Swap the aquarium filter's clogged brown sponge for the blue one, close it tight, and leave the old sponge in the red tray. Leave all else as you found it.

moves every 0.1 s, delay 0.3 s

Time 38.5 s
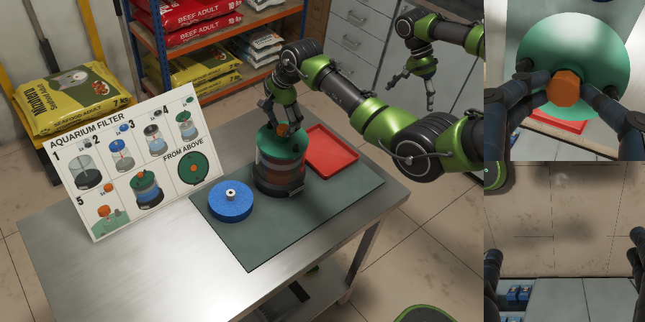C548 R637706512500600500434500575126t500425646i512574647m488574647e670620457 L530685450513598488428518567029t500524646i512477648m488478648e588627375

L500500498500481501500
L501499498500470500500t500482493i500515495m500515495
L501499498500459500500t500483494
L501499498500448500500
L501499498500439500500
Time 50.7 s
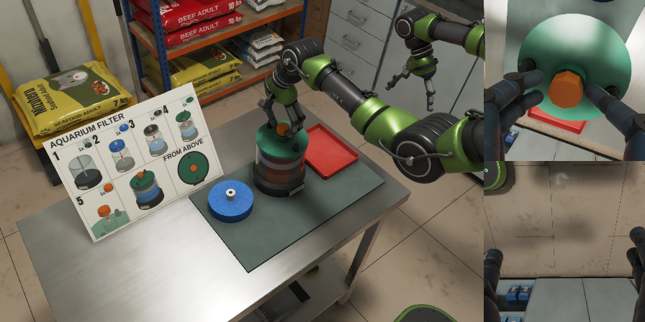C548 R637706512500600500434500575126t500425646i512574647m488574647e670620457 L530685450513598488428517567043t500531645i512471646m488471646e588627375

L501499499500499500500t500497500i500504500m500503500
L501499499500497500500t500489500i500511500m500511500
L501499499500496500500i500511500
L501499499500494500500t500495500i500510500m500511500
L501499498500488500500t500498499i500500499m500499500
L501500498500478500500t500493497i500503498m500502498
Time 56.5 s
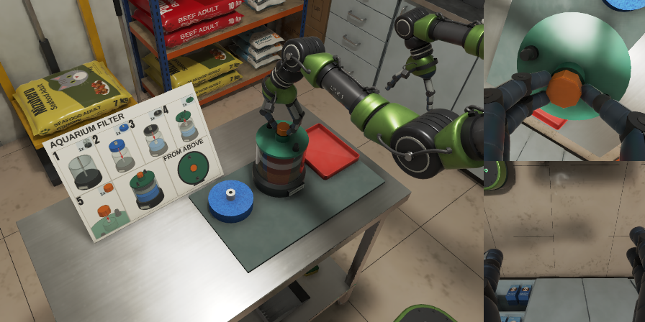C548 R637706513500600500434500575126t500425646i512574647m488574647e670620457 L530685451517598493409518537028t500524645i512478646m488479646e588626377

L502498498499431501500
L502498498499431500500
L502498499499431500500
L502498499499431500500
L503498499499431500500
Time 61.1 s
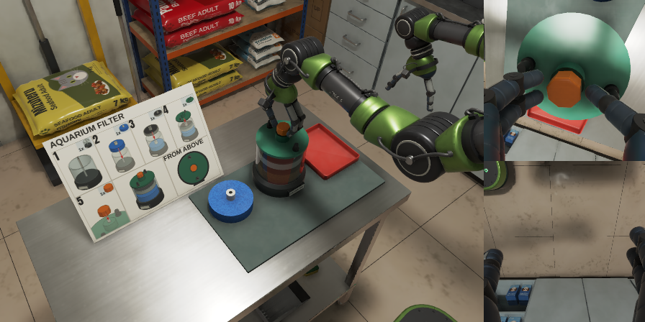C548 R637706512500600500434500575126t500425646i512574647m488574647e670620457 L530685451513598488428517567043t500531645i512471646m488471646e588627375

L501499498500498500500t500488500i500512500m500511500
L501499498500497500500m500511500
L501499499500494500500t500495500i500504500m500504500
L501499498500487500500t500497498i500500499m500500499
L501499498500477500500t500492497i500504498m500504498
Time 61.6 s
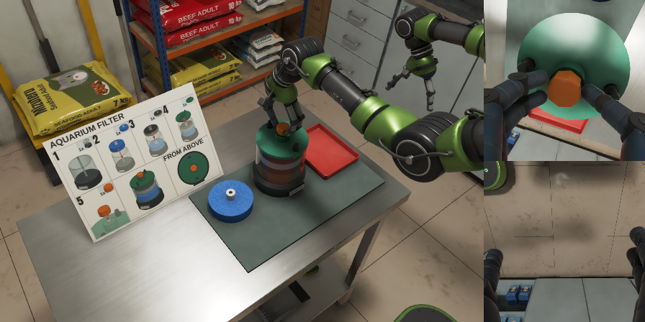C548 R637706512500600500434500575126t500425646i512574647m488574647e670620457 L530685451512598488428517568031t500525646i512477647m488477646e588627376

L501499498500460500500t500488495i500508497m500507497
L501499498500444500500
L501499498500432500500t500487496i500509498m500508498
L501498498500427501500
L502498498500425501500
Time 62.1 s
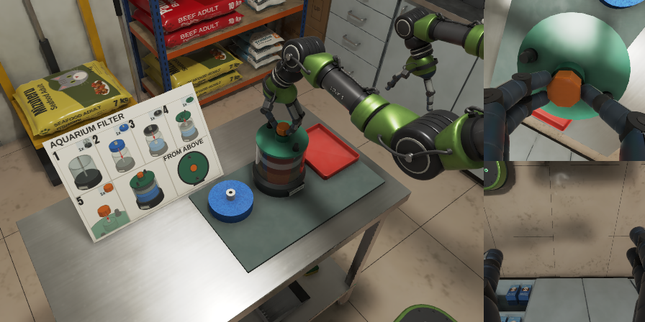C548 R637706513500600500434500575126t500425646i512574647m488574647e670621457 L530685451516598492412518543028t500524645i512478646m488479646e588627376

L502498498499424501500
L502498498499424501500
L502498499499424500500
L502498499499425500500
L502498499499425500500
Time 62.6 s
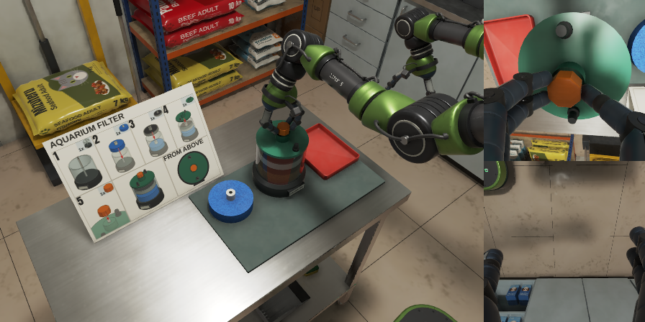C548 R637706512500600500434500575126t500425646i512574647m488574647e670621457 L530685451516598510416518450027t500524645i512479646m488479646e586621382

L502498499499425500500
L502498500499424500500
L502498500499424499500
L502498500500424499500
L502498500500424499500
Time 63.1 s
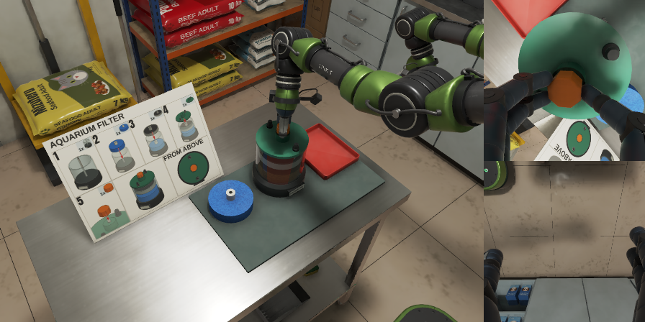C548 R637706512500600500434500575126t500425646i512574647m488574647e670620457 L530685451500598518499518402027t500524645i512480646m488480646e581612388

L502498499500428499500
L502499499500447499500
hold
L501498500
hold
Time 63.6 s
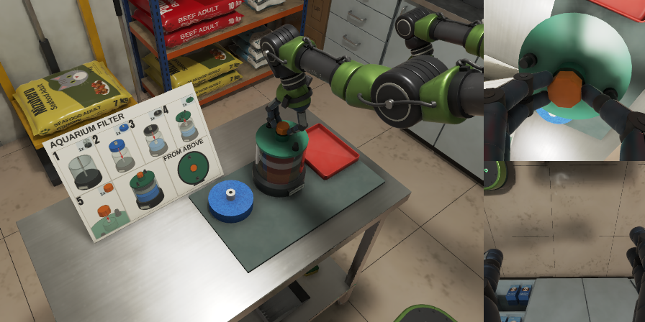C548 R637706512500600500434500575126t500425646i512574647m488574647e670620457 L530685451484598508583518447027t500524645i512480646m488480646e577607389

hold
L501498500501499500500
hold
hold
L500498500501501500500t500490497i500505498m500505499
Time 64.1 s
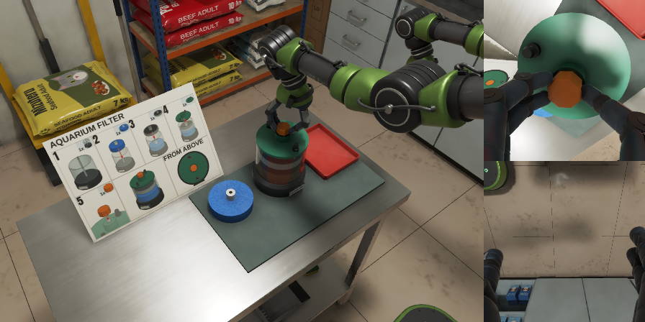C548 R637706512500600500434500575126t500425646i512574647m488574647e670620457 L531685450484599505591517463027t500524645i512480646m488480646e576608387

L500498500501503500500t500496499i500502499m500502499
L500498500501509500500t500501500i500499500m500499500
L500499499501517500500t500502500i500498500m500498500
L500499499501536500500t500502500i500496500m500496500
L500499498501554500500t500503500i500495500m500495500
L500498497500567500500t500504500i500493500m500494500
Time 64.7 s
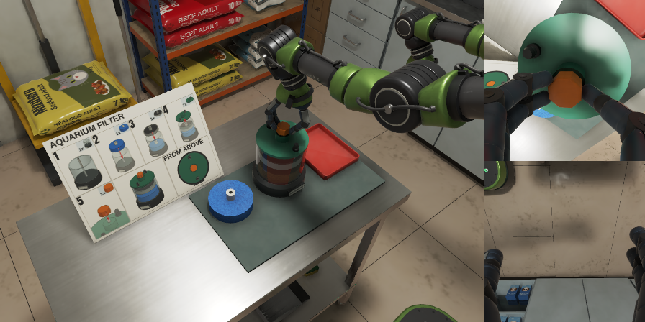C548 R637706512500600500434500575126t500425646i512574647m488574647e670620457 L530685451484599506590517460030t500526645i512479646m488479646e576608387

L500499496500573500500t500503500
L501499496499576500500t500502500m500497500
L502499497499577500500
L502498497499577501500t500499500
L501498497499577501500t500498500
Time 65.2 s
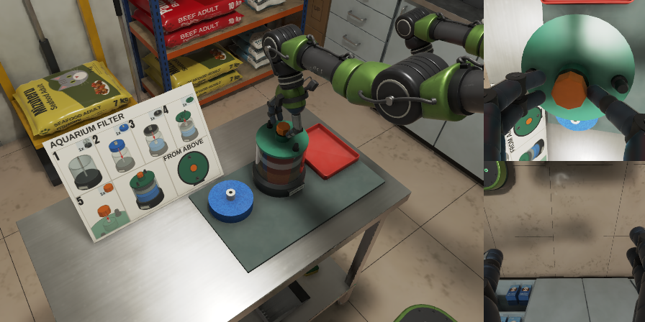C548 R637706513500600500434500575126t500425646i512574647m488574647e670620457 L530685451492598516544518412042t500532645i512472646m488473646e577606390

L501498497499577501500
L501499497500577501500
L501499497500577501500
L500499497500577501500
L500499498500577501500
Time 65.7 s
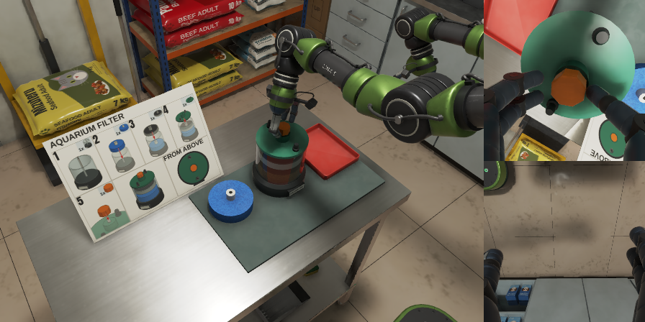C548 R637706512500600500434500575126t500425646i512574647m488574647e670621457 L530684451510598515445518418043t500531645i512471646m488471646e583615386

L499499498500577501500
L500499499501577501500
L499499499501573501500
L499499499502553502500
hold
